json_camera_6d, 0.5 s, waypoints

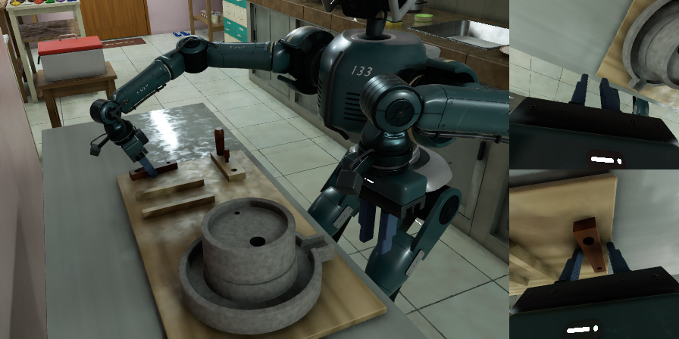R -295 -2 1281, 39 69 61, -49 -40 77, 46. L 176 101 664, 4 88 48, -56 -38 74, 23. Base. Camera 637, -3 -88 -48
{"right": {"position": [-0.295, -0.002, 1.281], "rotation": [-0.775, 0.605, -0.182, -0.494, -0.401, 0.772], "gripper": 0.046}, "left": {"position": [0.176, 0.101, 0.664], "rotation": [-0.828, 0.299, -0.474, -0.559, -0.377, 0.739], "gripper": 0.023}, "base": [0.000, 0.000, 0.000]}

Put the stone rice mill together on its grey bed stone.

{"right": {"position": [-0.295, -0.003, 1.280], "rotation": [-0.775, 0.605, -0.185, -0.495, -0.398, 0.772], "gripper": 0.000}, "left": {"position": [0.176, 0.101, 0.664], "rotation": [-0.833, 0.298, -0.466, -0.551, -0.380, 0.743], "gripper": 0.023}, "base": [0.000, 0.000, 0.000]}
